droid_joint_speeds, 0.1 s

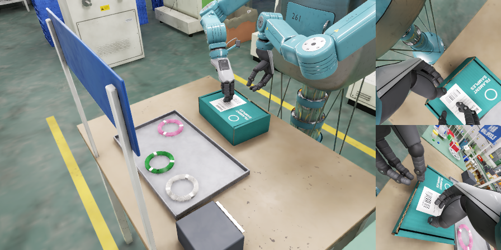R joints 52 36 -65 109 61 -65 -8, 411 -69 90, -3 -7 -100, 34 94 -8, 36, tips 15 21 125, 21 72 125, 4 72 125. L joints 70 0 -96 112 55 -102 -74, 323 -28 119, 76 1 -65, 65 -11 75, 15, tips 15 -32 124, 21 -62 126, 5 -62 126. Torso joints 364. Base. Camera 957 669 657, -36 -71 -61, -87 50 -6

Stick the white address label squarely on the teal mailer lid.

[0.07, 0.03, 0.04, 0.11, 0.05, -0.10, 0.07, 0.62, 0.000, 0.000, 0.000, 0.000, 0.000, 0.000, 0.000, 0.000, 0.000, 0.00, 0.00, 0.00, 0.00, 0.00, 0.00, 0.01, 0.84, 0.000, 0.000, 0.000, 0.000, 0.000, 0.000, 0.000, 0.000, 0.000, 0.000, 0.000, 0.000, 0.00]
